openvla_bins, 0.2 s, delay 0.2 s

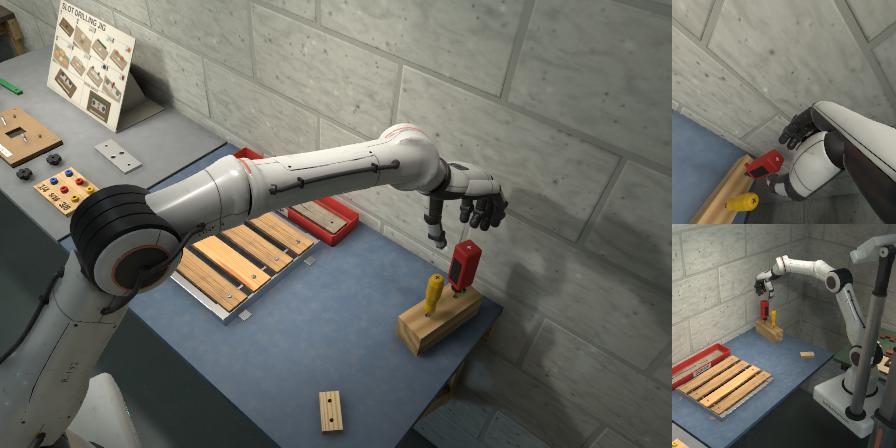R 232 8 1037, 17 74 65, 72 -54 42, 61, tips 22 25 177, 30 108 178, 6 108 178, -18 108 173, -39 111 155. Base. Camera 1875, 2 -71 -71

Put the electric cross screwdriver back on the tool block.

112 127 128 117 131 81 113 128 128 128 128 128 128 128 128 128 128 128 128 128 128 128 128 128 128
